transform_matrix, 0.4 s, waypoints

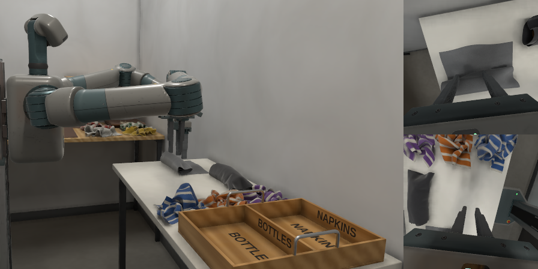R 521 -157 158, 0 0 -100, -100 1 0, 26. L 673 181 58, 0 0 -100, -2 -100 0, 70. Base. Camera 32 -1506 445, 40 90 -16, 92 -40 4
right matrix: -0.007 -1.000 0.000 0.521 -1.000 0.007 -0.001 -0.157 0.001 0.000 -1.000 0.158; gripper: 0.026
left matrix: 1.000 -0.019 0.000 0.673 -0.019 -1.000 -0.004 0.181 0.000 0.004 -1.000 0.058; gripper: 0.070
base: 0.000 0.000 0.000

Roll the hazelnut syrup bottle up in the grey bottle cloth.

right matrix: -0.007 -1.000 -0.001 0.521 -1.000 0.007 -0.001 -0.157 0.001 0.001 -1.000 0.158
left matrix: 1.000 0.001 0.001 0.669 0.001 -1.000 0.005 0.182 0.001 -0.005 -1.000 0.079
